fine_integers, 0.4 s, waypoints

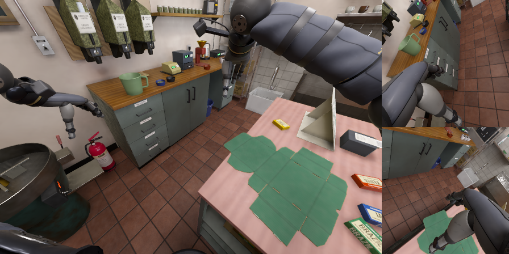R 594 -2 417, 0 0 -100, 100 0 0, 96, tips 15 -12 123, 21 106 124, 4 106 125, -13 107 122, -28 104 102. L 391 447 324, 0 0 -100, -100 0 0, 96, tips 15 12 123, 21 -106 124, 4 -106 125, -13 -107 122, -28 -104 102. Base. Camera 134 19 597, 75 17 -64, 23 -97 0
59400,-174,41671,-22206,-22209,13,9600,1495,-1205,12306,2111,10564,12424,395,10632,12533,-1254,10667,12163,-2815,10435,10223,39068,44724,32365,22200,-22207,-14,9600,1502,1198,12309,2111,-10566,12424,400,-10620,12530,-1256,-10691,12154,-2816,-10437,10222,0,0,0

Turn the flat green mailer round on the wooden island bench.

59336,-179,41707,-22212,-22214,4,9600,1492,-1200,12307,2113,10562,12425,393,10631,12533,-1256,10666,12164,-2816,10434,10224,38949,44763,32316,22212,-22213,0,9600,1502,1198,12309,2111,-10566,12424,400,-10620,12530,-1256,-10691,12154,-2817,-10436,10223,421,-22,-1152
